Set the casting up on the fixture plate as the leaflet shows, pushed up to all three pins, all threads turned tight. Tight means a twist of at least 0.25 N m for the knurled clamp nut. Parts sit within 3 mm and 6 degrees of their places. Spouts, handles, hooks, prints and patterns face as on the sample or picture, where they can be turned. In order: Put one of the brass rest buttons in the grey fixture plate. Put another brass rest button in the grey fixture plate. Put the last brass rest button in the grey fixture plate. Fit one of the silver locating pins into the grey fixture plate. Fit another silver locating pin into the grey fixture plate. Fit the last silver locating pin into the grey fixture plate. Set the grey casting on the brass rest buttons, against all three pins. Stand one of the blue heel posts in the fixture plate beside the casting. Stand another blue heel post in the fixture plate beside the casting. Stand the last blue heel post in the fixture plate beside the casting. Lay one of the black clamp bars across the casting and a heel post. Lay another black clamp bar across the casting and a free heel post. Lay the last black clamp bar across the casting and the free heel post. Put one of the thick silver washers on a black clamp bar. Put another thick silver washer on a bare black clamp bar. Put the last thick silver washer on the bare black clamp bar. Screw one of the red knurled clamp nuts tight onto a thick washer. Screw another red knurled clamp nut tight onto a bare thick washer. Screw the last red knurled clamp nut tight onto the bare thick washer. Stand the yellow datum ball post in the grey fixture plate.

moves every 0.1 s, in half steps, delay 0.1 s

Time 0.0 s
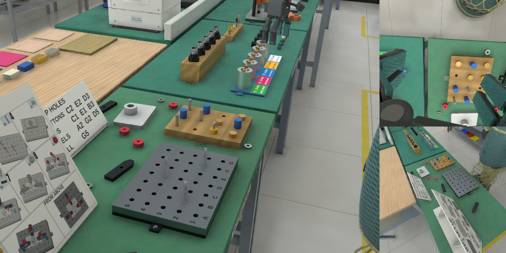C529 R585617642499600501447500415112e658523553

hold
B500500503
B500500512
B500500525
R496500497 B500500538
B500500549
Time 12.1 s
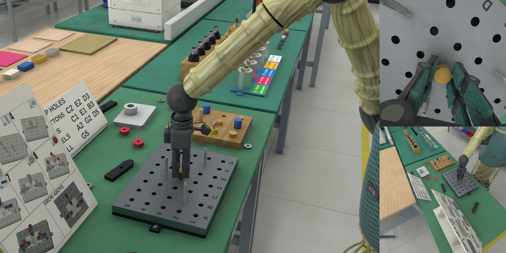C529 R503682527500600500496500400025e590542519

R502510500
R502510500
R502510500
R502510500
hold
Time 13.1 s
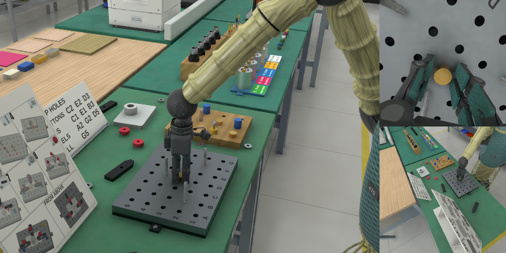C529 R503687527500600499496500400036e587544519

R500498498
hold
R500498500
R500492500
R500482500
R502470500
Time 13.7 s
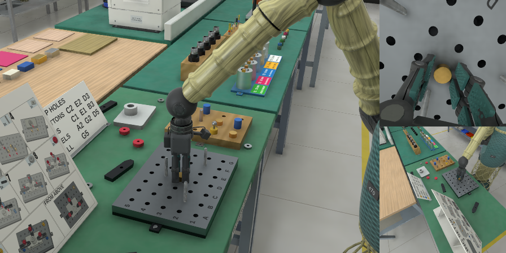C529 R503685527500600500496500400036e588543519

R502460502
R503458509500498500500
R506460515
R509464522500496500500
R510468528500496500508
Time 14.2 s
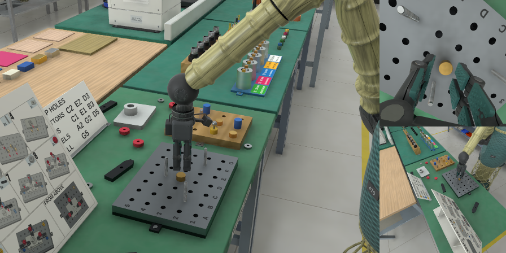C529 R504675529500600500497500400036e593539521

R513472534500494500500
R516474539500492500500e521482522
R519478546500492500500
R520480552500490500500
R521482558500490500500
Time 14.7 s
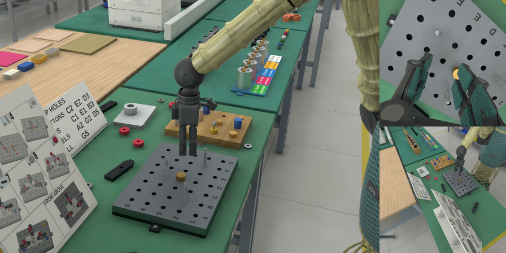C529 R508668540500600499504499400044e599534527

R524488565500490500500
R524490567502488500500
R526492567502488498500
R529494575500488498500
R531496584500486500500
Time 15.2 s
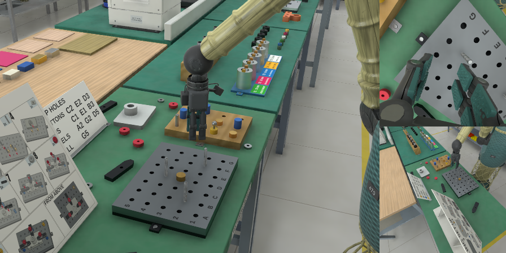C529 R514665558500600500514500401044e604529541

R536500591500484500500
R536502591500484500500
R536504593502484500500
R535506597502484500500e518496564
R534506590500484500500e517500561
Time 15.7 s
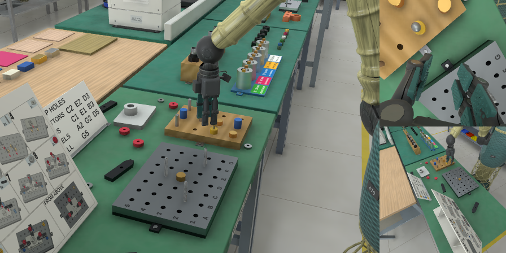C529 R524666583499600500529500404044e609526561

R533510584500486498500e515502561
R528512577502486498500e513504557
R527512573502488500500e512504553
R526516567502488500500
R523518558502490500500
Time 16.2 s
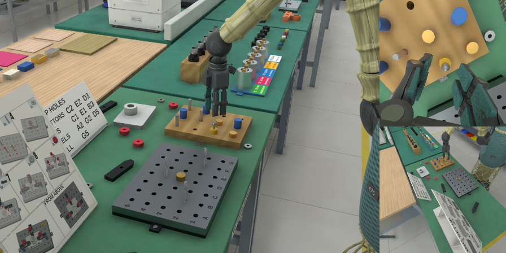C529 R532669605500600499541499409044e614527578

R518520550500492500500
R514522541
R510524528502498500500
R509526520
R506526511
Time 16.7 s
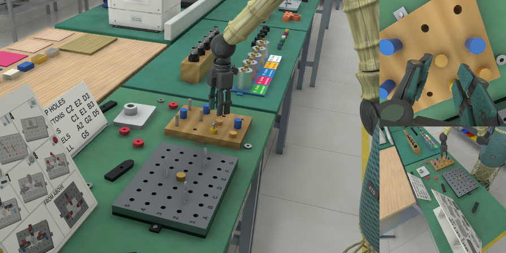C529 R536675617500600500546500411044e614529589

R503526505
R502516502
hold
R500498498
hold
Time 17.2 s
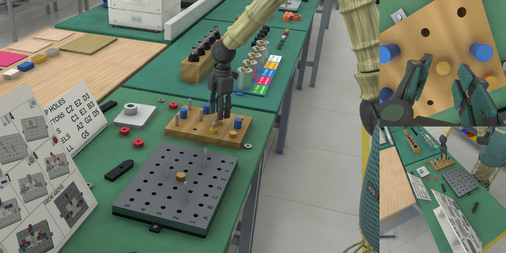C529 R537680618500600500546500411044e611531591

hold
hold
R500498498
R499498496
hold
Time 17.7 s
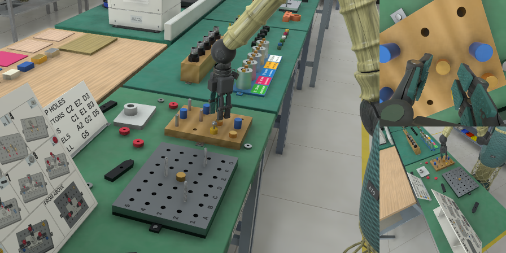C529 R537680618500600500546500411044e611531591

hold
hold
R502508500
R502516500
R502526500
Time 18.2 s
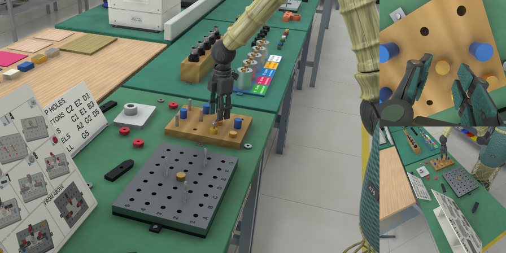C529 R537681618500600500546500411044e610531591

R500532500
R500530500
R500520500
R502510498
R502502498
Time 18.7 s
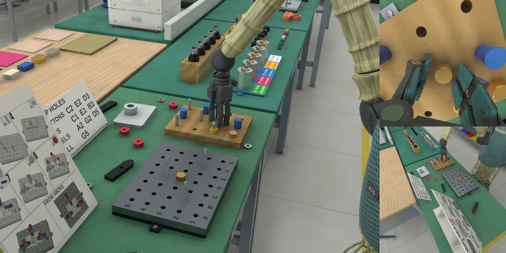C529 R537688618500600500546500411044e605534593

hold
R498498500500500500474
hold
R500500500
hold
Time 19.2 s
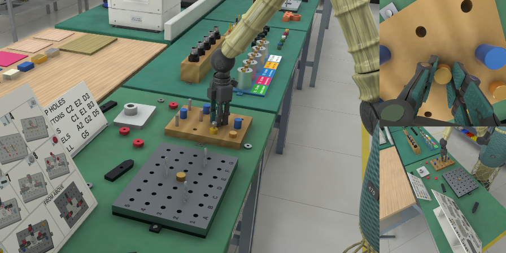C529 R537688618500600500546500411026e605534593

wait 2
R500500498500498500504
R500498498
R500492500500500500500
R500478500
R500462498
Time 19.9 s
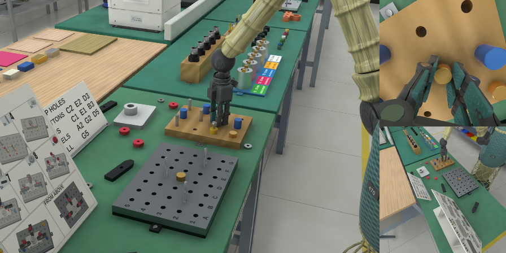C529 R537687618500600500546500411025e606534593

R500448498
R501442496
R499446492
R498452488500498498500
R495456481500496500500
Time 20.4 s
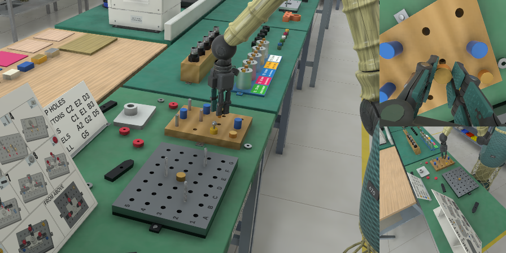C529 R537675617500600500546500411025e614529590

R494456473500494500500
R493460467500494500500
R492464462500492500500
R489468454498490500500
R488470449498490500500
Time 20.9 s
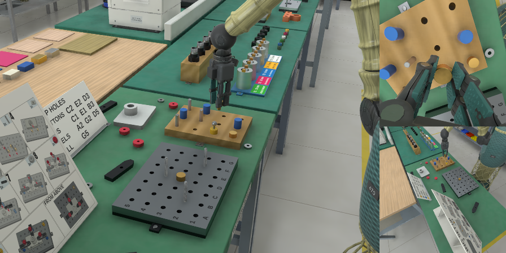C529 R535664610500600500551500414025e621525584

R489474444500490500500
R487476439500490500500
R486480437500490500500
R486484437500490500500
R485488431498490500500
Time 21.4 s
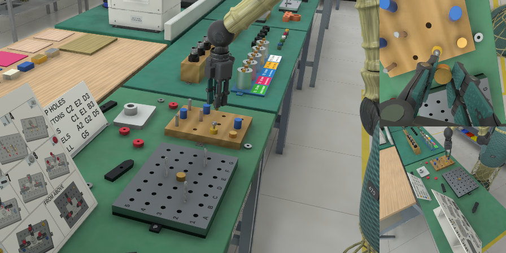C529 R531657594500600500559500419025e623523577

R482488422498488500500e495496467
R481488418500486500500
R482492412500486500500
R483496416498486500500
R484500425498488500500
